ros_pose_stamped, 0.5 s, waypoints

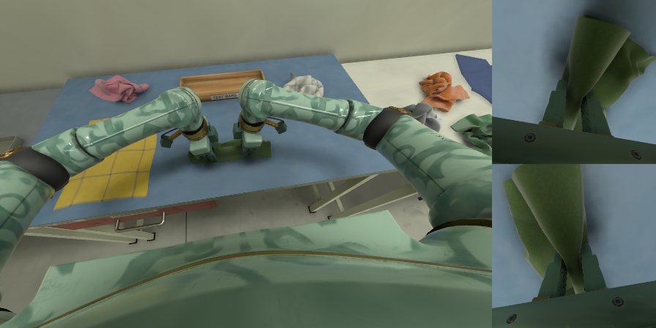R 429 -49 901, 1 18 -98, -100 -1 -1, 18. L 428 56 899, 0 -17 -99, 100 0 0, 18. Base. Camera 127 -10 1366, 47 -7 -88, -15 -99 0
right_pose: {position: {x: 0.4285, y: -0.0486, z: 0.9013}, orientation: {x: -0.706, y: 0.702, z: 0.060, w: 0.064}}
right_gripper: {position: 0.0183}
left_pose: {position: {x: 0.4280, y: 0.0557, z: 0.8992}, orientation: {x: 0.706, y: 0.703, z: -0.060, w: 0.060}}
left_gripper: {position: 0.0184}
base: {forward: 0.0000, left: 0.0000, turn_left: 0.000}

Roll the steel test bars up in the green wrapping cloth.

right_pose: {position: {x: 0.4251, y: -0.0485, z: 0.9015}, orientation: {x: -0.706, y: 0.702, z: 0.061, w: 0.064}}
right_gripper: {position: 0.0114}
left_pose: {position: {x: 0.4246, y: 0.0549, z: 0.8993}, orientation: {x: 0.706, y: 0.703, z: -0.061, w: 0.060}}
left_gripper: {position: 0.0118}
